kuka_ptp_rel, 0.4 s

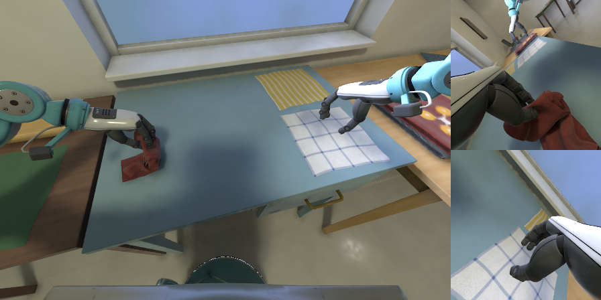R joints 69 70 -40 121 75 -74 20, 517 -295 904, 0 0 -100, 91 42 0, 46, tips 15 17 124, 21 77 125, 4 78 125. L joints 51 67 -32 119 105 -60 -36, 469 209 870, 8 -25 -97, -30 92 -26, 5, tips 14 -30 125, 21 -50 125, 3 -50 126. Torso joints 168. Base. Head 0 54. Camera 205 0 1209, 58 0 -81, 0 -100 0

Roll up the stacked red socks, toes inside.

R: PTP_REL {A1 -0.13, A2 -0.04, A3 -0.08, A4 -0.09, A5 -0.09, A6 0.13, A7 -0.06}
R: GRIP(45.9)
L: PTP_REL {A1 -29.42, A2 12.43, A3 16.23, A4 -2.44, A5 32.84, A6 14.88, A7 -34.30}
L: GRIP(0.2)
L: SET_thumb({thumb_x 0.1, thumb_y -1.0, thumb_z -0.6})
L: SET_index({index_x -0.1, index_y 1.3, index_z -0.2})
